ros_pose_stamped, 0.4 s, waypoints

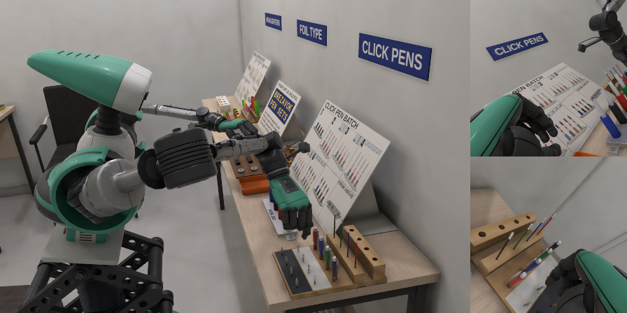R 536 -237 884, -1 -1 -100, 32 -95 1, 23, tips 15 21 124, 15 73 125, 6 44 74, -10 40 66, -22 39 60. L 502 195 939, 44 -52 -74, -56 48 -67, 8, tips 15 -35 125, 21 -58 125, 4 -59 126, -12 -59 122, -28 -61 110. Base. Camera 301 -1034 1446, 11 91 -40, 98 -16 -8
right_pose: {position: {x: 0.5364, y: -0.2375, z: 0.8836}, orientation: {x: 0.987, y: 0.161, z: -0.005, w: 0.004}}
right_gripper: {position: 0.0226}
right_thumb: {thumb_x: 0.0153, thumb_y: 0.0206, thumb_z: 0.1244}
right_index: {index_x: 0.0155, index_y: 0.0730, index_z: 0.1252}
right_middle: {middle_x: 0.0061, middle_y: 0.0436, middle_z: 0.0742}
right_ring: {ring_x: -0.0101, ring_y: 0.0405, ring_z: 0.0660}
right_little: {little_x: -0.0217, little_y: 0.0393, little_z: 0.0600}
left_pose: {position: {x: 0.5025, y: 0.1952, z: 0.9392}, orientation: {x: -0.370, y: 0.855, z: -0.348, w: 0.106}}
left_gripper: {position: 0.0083}
left_thumb: {thumb_x: 0.0154, thumb_y: -0.0352, thumb_z: 0.1246}
left_index: {index_x: 0.0210, index_y: -0.0585, index_z: 0.1253}
left_middle: {middle_x: 0.0041, middle_y: -0.0586, middle_z: 0.1255}
left_ring: {ring_x: -0.0125, ring_y: -0.0591, ring_z: 0.1218}
left_little: {little_x: -0.0276, little_y: -0.0609, little_z: 0.1095}
base: {forward: 0.0000, left: 0.0000, turn_left: 0.000}

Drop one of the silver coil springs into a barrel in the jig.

right_pose: {position: {x: 0.5359, y: -0.2379, z: 0.8593}, orientation: {x: 0.987, y: 0.162, z: -0.005, w: 0.003}}
right_gripper: {position: 0.0170}
right_thumb: {thumb_x: 0.0154, thumb_y: 0.0263, thumb_z: 0.1242}
right_index: {index_x: 0.0155, index_y: 0.0676, index_z: 0.1250}
right_middle: {middle_x: 0.0061, middle_y: 0.0436, middle_z: 0.0727}
right_ring: {ring_x: -0.0101, ring_y: 0.0404, ring_z: 0.0646}
right_little: {little_x: -0.0212, little_y: 0.0393, little_z: 0.0582}
left_pose: {position: {x: 0.5026, y: 0.1951, z: 0.9392}, orientation: {x: -0.370, y: 0.855, z: -0.348, w: 0.106}}
left_thumb: {thumb_x: 0.0153, thumb_y: -0.0348, thumb_z: 0.1246}
left_index: {index_x: 0.0210, index_y: -0.0580, index_z: 0.1259}
left_middle: {middle_x: 0.0041, middle_y: -0.0589, middle_z: 0.1255}
left_ring: {ring_x: -0.0125, ring_y: -0.0590, ring_z: 0.1218}
base: {forward: 0.0001, left: 0.0000, turn_left: 0.000}
